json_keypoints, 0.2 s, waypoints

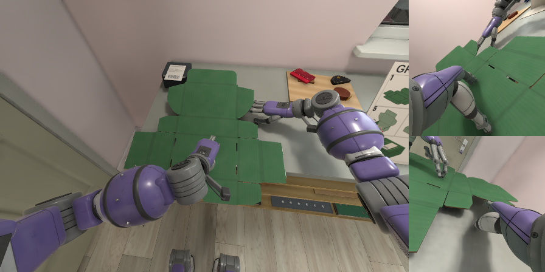R 585 -184 796, 10 24 -97, 37 89 26, 58, tips 24 75 104, 27 142 98, 4 153 102, -18 145 97. L 392 9 816, 19 -1 -98, -96 22 -19, 96, tips 15 12 123, 24 -106 124, 5 -107 124, -10 -40 66. Base. Head 5 55. Camera 160 6 1292, 57 5 -82, 9 -100 0
{"right": {"points": [572.8, -212.6, 912.1, 570.6, -218.4, 786.1, 599.0, -149.0, 806.4], "thumb": [23.9, 75.2, 104.2], "index": [26.6, 142.5, 98.1], "middle": [4.3, 153.2, 101.7], "ring": [-17.9, 145.1, 97.2]}, "left": {"points": [369.4, 11.0, 933.7, 336.6, 22.1, 804.9, 447.6, -3.5, 826.8], "thumb": [15.1, 12.2, 122.9], "index": [23.6, -105.9, 124.2], "middle": [5.4, -107.5, 124.4], "ring": [-9.8, -40.1, 66.4]}, "base": [0.0, 0.0, 0.000], "head": [0.094, 0.966]}

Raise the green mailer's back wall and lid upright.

{"right": {"points": [581.4, -205.6, 919.0, 582.7, -204.3, 792.6, 606.7, -133.0, 818.6], "thumb": [23.9, 74.2, 104.2], "index": [26.6, 145.4, 94.1], "middle": [4.4, 153.3, 101.6], "ring": [-18.0, 145.2, 97.2]}, "left": {"points": [383.0, 12.6, 926.1, 337.1, 23.8, 801.6, 449.5, -2.7, 811.6], "thumb": [16.3, 11.0, 123.5], "index": [23.9, -106.2, 123.7], "middle": [6.5, -106.4, 125.6], "ring": [-9.8, -40.2, 66.3]}, "head": [0.091, 0.965]}
